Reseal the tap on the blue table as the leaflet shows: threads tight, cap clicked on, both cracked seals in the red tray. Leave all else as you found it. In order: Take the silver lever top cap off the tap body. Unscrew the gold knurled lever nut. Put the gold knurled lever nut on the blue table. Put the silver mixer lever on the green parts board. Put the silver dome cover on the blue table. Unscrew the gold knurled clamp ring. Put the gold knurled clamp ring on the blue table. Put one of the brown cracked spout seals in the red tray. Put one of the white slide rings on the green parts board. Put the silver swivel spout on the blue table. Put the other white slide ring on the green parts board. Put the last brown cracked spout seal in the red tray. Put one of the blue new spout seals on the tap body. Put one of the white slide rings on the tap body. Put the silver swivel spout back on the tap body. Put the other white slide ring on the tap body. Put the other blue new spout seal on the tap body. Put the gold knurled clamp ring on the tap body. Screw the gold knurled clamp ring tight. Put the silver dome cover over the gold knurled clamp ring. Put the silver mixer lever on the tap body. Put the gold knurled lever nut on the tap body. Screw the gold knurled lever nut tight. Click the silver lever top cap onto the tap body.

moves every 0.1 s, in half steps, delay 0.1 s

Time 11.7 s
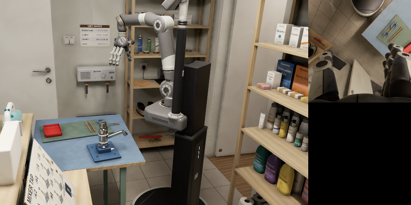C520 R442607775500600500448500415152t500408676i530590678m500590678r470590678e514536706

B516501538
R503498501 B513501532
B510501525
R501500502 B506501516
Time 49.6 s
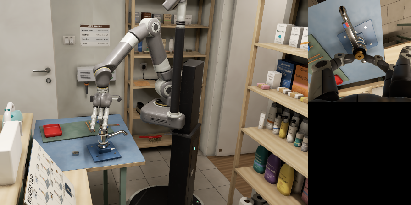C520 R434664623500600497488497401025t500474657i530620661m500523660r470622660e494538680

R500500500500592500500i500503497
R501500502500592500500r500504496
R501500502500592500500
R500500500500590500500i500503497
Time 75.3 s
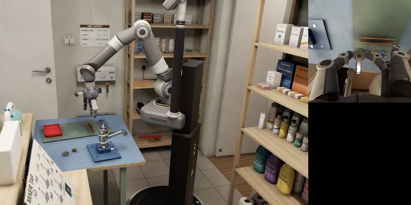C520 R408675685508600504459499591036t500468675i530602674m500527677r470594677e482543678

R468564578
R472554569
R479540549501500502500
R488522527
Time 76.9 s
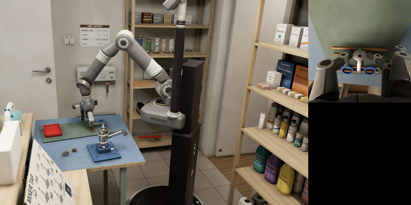C520 R399700702509600504459500591038t500468675i530603674m500530678r470594677e457558682

Rt500494500i500499501m500502499
Rt500493501i500503498m500504500r500506497
Rt500493501i500504498
Rt500494501i500505497m500502500r500506497
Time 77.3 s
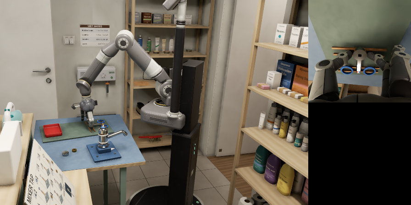C520 R399701702509600504459500591045t500465675i530602674m500533678r470597676e457559682

Ri500505497
Rt500500501i500505497r500505497
Rt500501500r500504498
hold
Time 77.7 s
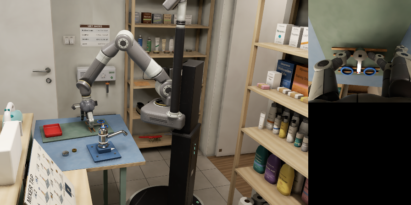C520 R399701702509600504459500591050t500461676i530608671m500534678r470602673e457559682

R501494502
R501470502t500501500
R504446495t500496500i500506496m500505500r500506496
R515434466498494501500t500494500i500511492m500508500r500513492
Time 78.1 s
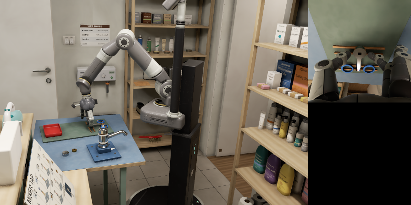C520 R399697702509600504459499591049t500462676i530608670m500535677r470605672e458557682

R526434440500486500500t500494500i500509493r500515489
R531434425501484502500r500513490
R535436423500484500500i500505496r500508493
R533434424500482500500i500506495r500505495
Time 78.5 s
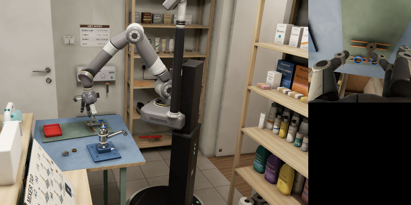C520 R405682689506600505451499587062t500457675i530614666m500542677r470620661e472548679

R532434422498482501500r500503497
R534434421497482499500i500505496
R535436423499482498500i500505496
R534440421500482500500
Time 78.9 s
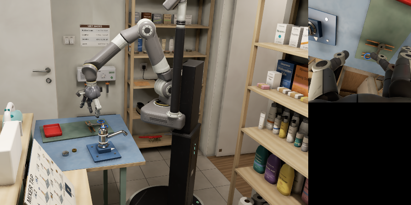C520 R413667672504600505439499579062t500456675i530619662m500542677r470624657e487540679

R535448416498480501500i500505496r500501500
R539458411498472501500
R540470408497466502500
R541484406497462502500i500502498
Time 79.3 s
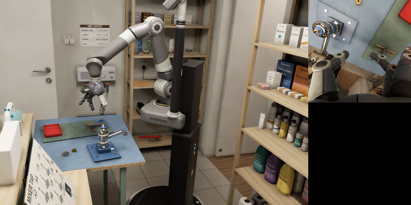C520 R421656653501600505425498566062t500456675i530623659m500542677r470626656e498537680

R543496405496460500500
R541500406496458500500
R538502412496460500500
R531502432497470502500
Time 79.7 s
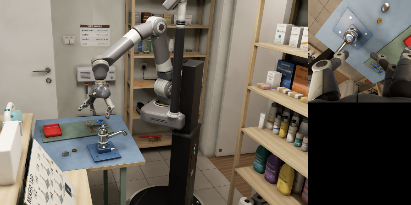C520 R430655631499600503408498539062t500456675i530623659m500542677r470625657e502536678

R520502454497480502500
R511500478496490500500
R503500494
hold
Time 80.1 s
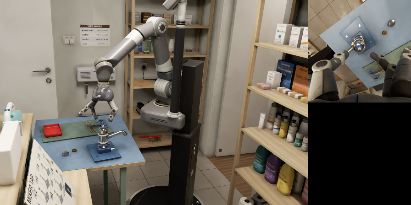C520 R434655623498600501404498527062t500456675i530623659m500542677r470625657e502537676

hold
R498518501
R498540501
R498558501
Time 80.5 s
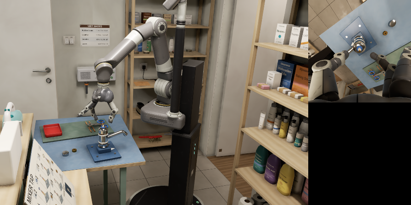C520 R434658623498600500404498527063t500456675i530623659m500542677r470625657e501537676

R500564500
R501554502
R500538500
R500520500
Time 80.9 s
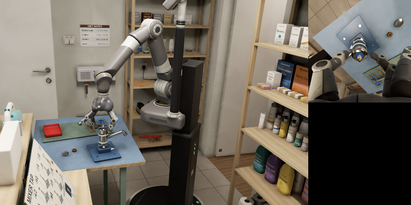C520 R434671623499600500404498527063t500456675i530623659m500542677r470625657e496539671

hold
hold
Rt500504501i500502498m500496501
hold
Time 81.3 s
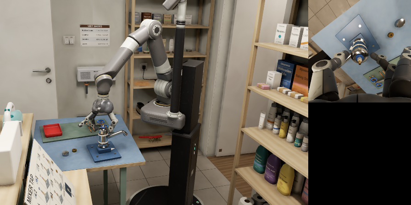C520 R434672623498600500404498527062t500456676i530623659m500542677r470625657e495540670

Rt500505500m500496500
Rt500505500m500495500
Rt500506500m500495500
Rm500495500
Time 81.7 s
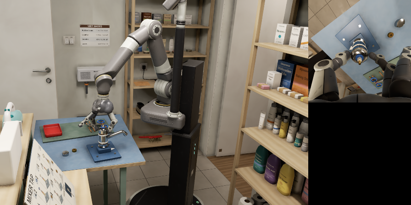C520 R434672623498600500404498527052t500461676i530622660m500537678r470625657e495540670

Rt500501500m500495500
Rt500503499i500502498m500495499
Rt500509498i500499501m500487497r500496503
Rt500514496i500495504m500480494r500492507
Rt500514496i500492506m500479494r500492507
Rt500515496i500491507m500479494r500492506
Ri500492506r500492506
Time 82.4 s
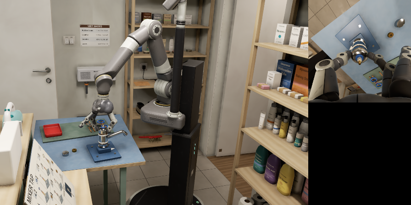C520 R434672623498600500404498527046t500464676i530617664m500534678r470619662e495540670

Ri500492505r500493505
Ri500496503r500492505
R501494502i500497502r500493505
R501472502i500496502r500494504
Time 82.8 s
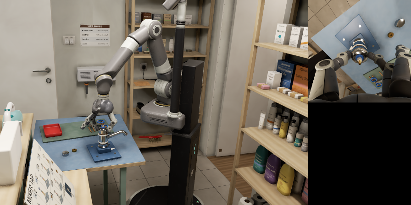C520 R434672623498600500404498527046t500465676i530608670m500534678r470610669e495540670

R500450500i500499501r500495503
R500434500i500499501r500500499
R497432502i500497501r500501499
R474438508502492499500i500500499r500498501
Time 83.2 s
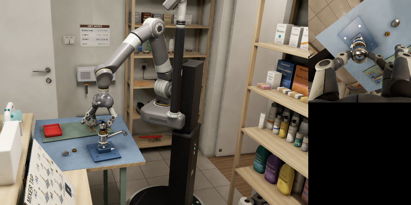C520 R434662623498600500404498527046t500465676i530607671m500534678r470603673e499538674

R451454514502482499500i500502499r500495503
R420478520499474498500e467512482
R399498525499468498500e445520471
R395514525502464499500e431528475
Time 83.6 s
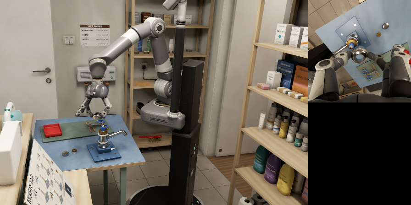C520 R423652626498600499401498515046t500465676i530604673m500534678r470601674e498538674

R397528526500462500500e425532480
R410548523500464500500
R424570520500468500500
R443590514499472503500
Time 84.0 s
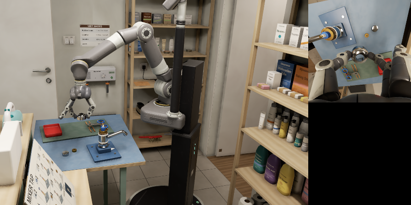C520 R401658631500600500401500487046t500465676i530606672m500534678r470600675e481545669

R460602511499476503500
R473604509499478503500
R477600504499480503500
R483578503499486503500
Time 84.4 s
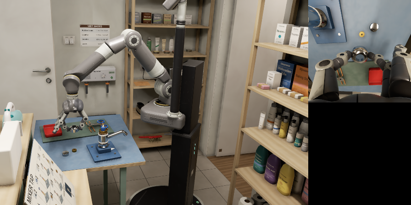C520 R391680634501600500406500467046t500465676i530606672m500534678r470600675e466556666

R490552503498490501500
R497526502
hold
hold
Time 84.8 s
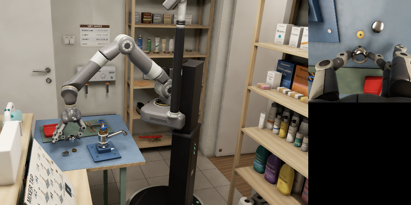C520 R388693634501600500409500459046t500465676i530606672m500534678r470600675e458562665

R500498500501500502500
hold
R500504500
R502522499
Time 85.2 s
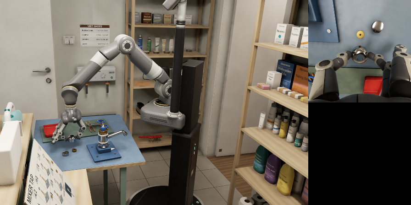C520 R388693634500600500409500459046t500465676i530606672m500534678r470600675e459562665

R502544499
R502550499
R500544500t500511498m500484496
R500524500t500504499i500501500m500494499
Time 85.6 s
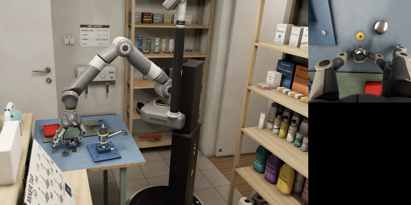C520 R388701634500600500409500459046t500465676i530606672m500534678r470600675e455566663

R500506500t500499500m500501500
Rt500498500m500502500
Rt500497500i500500501m500503500
Rt500496500i500498502m500504500
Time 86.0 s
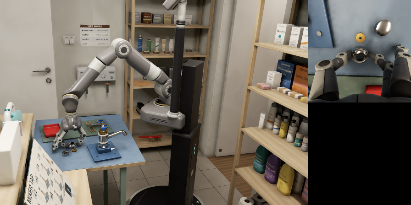C520 R388704634500600500409500459049t500463676i530606671m500536678r470600675e454567663

Rt500495500i500508494m500504500r500512493
Ri500513491r500515491
Ri500511492r500514491
Ri500511492r500509493
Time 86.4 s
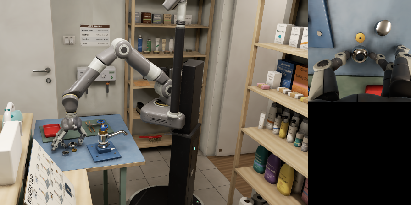C520 R388704634500600500409500459057t500459676i530611668m500540678r470609670e454567663

Ri500509492r500506495
Rr500505496
Rr500506495
Ri500502498
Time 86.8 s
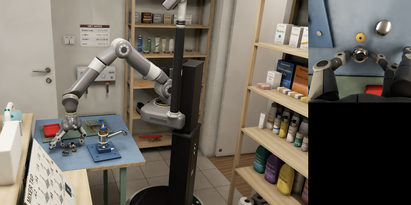C520 R388704634500600500409500459059t500458676i530622659m500540678r470615665e454567663

Rr500505496
R500496500r500505496
R500470500r500505496
R503440501500506500500t500501500m500499500r500505495
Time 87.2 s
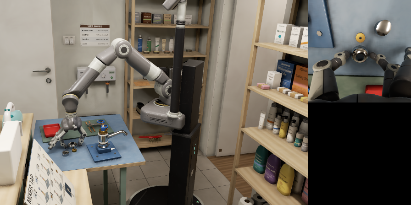C520 R388704634500600500409500459059t500458676i530624657m500540678r470619662e454567663

R513414499500536500500t500504500i500499502m500493499r500503497
R523398496500568500500t500501500i500501500m500499500r500503497
R526388492500582500500t500506499i500498502m500492498r500502498
R528386493499586498500t500499500i500500499m500502500r500505496
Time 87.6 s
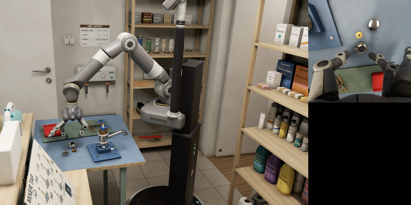C520 R390686634499600500401499486054t500460676i530624657m500537678r470620661e464557664

R537392493501590497500t500499500
R546404488501594497500i500505496m500504501
R551428485502594499500i500505496
R552456487502592499500
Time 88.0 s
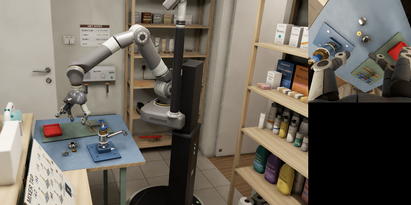C520 R398662632499600499415499553055t500460676i530620661m500538678r470623659e480547664

R555476487501588497500
R557486486501586497500e545486495
R558492485502584499500
R562498483502582499500
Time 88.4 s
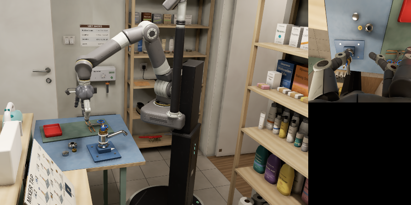C520 R410655629499600500469499595055t500459676i530625657m500538678r470623658e492542664

R563502485502582499500
R562502483502580499500
R562502483499580498500
R555502487499570498500
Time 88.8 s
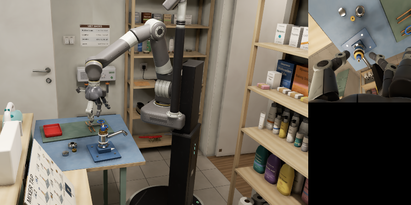C520 R424655625500600501532499595055t500459676i530625657m500538678r470623658e501539666

R542502490502554499500
R524502493502534499500
R510500497
R503498501499502498500
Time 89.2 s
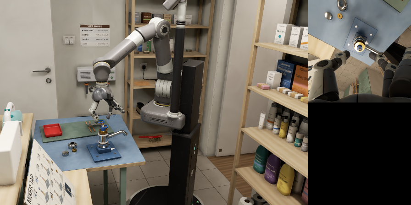C520 R434656623501600501569499572055t500459676i530625657m500538678r470623658e506538668

hold
hold
R499512498
R500530500
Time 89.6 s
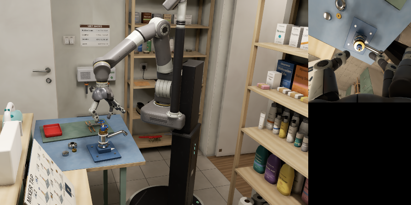C520 R434655623501600501570499572055t500459676i530625657m500538678r470623658e506538669

R500550500
R500564500
R498560501
R500544500
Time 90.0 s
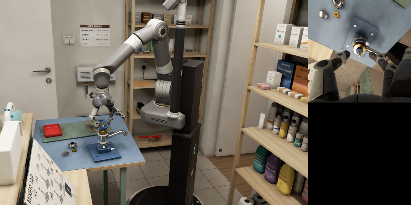C520 R434666622502600501569498572055t500459676i530625657m500538678r470623658e503540663

R503526501
hold
hold
Rt500501500
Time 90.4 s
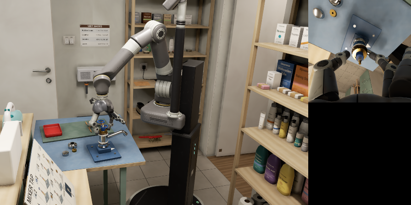C520 R434672623501600501569498572055t500459676i530625657m500538678r470623658e501541660

Rt500505500m500495500
hold
hold
Rt500504500m500495500
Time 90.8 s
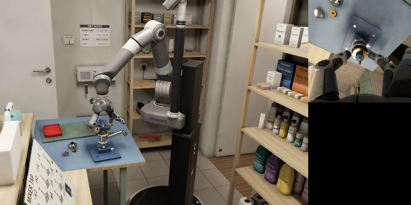C520 R434672623501600501570499572048t500463676i530625657m500534678r470623658e501541660

Rt500505500m500496500
Rm500496500
Rt500504500m500496500
Rt500501500m500499500
Rt500507498i500497502m500488497r500499501
Rt500514496i500494505m500478493r500496504
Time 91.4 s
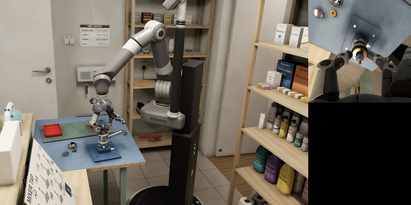C520 R434672623501600501570499572040t500467676i530625657m500531678r470623658e501541660

Rt500518494i500493506m500472490r500492507
Ri500492506m500474490r500491507
Rt500518494i500492506m500472490r500492506
Ri500492506r500492506
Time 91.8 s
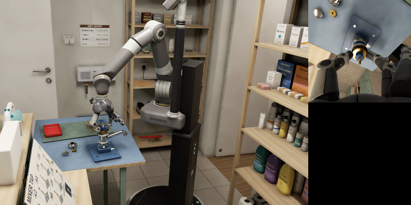C520 R434672623501600501570499572037t500469675i530616664m500529678r470615665e501541660

Ri500492505r500492505
Ri500492505
Ri500492505r500497502
R500500500500470500500i500492505r500496502
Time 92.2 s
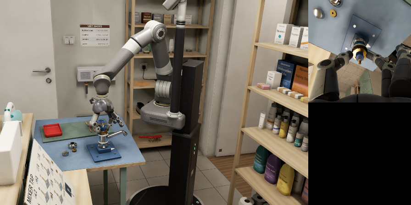C520 R434672623501600501570499572036t500469675i530607670m500529678r470606671e501541660

R500500500500426500500i500492505r500495503e497498504
R500498500500400500500t500518495i500494503r500497502
R500500500501394502500r500497501
R498500501498396501500
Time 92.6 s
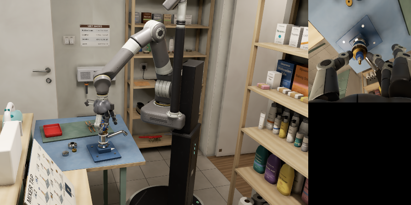C520 R434672623501600502518498598036t500469675i530598675m500529678r470603673e500541661

R500498500500398500500i500498501r500499500
R500500500500398500500i500497501r500497501
R500500500500398500500r500495502
R498498501500398500500
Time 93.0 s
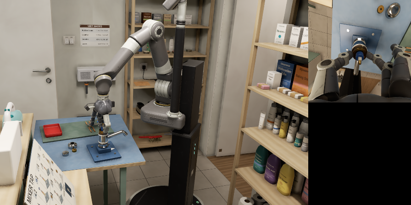C520 R434672623499600501442498581036t500469675i530595676m500529678r470599674e498540665

R498500501500400500500
R500500500500400500500
R500498500500400500500
R499500498500402500500
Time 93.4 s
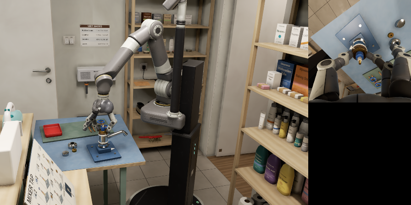C520 R434672623498600500401498516036t500469675i530594676m500529678r470596676e496540668

R499500498500404500500
R500500500500404500500
R500500500500404500500
R500500500500404500500e494500506
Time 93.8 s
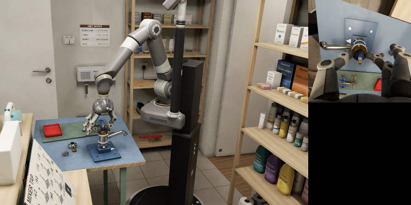C520 R434672623498600499417498444036t500469675i530594676m500529678r470596676e494540671

R500500500500404500500
R499500498500404500500
R500500500500404500500
R500500500500404500500
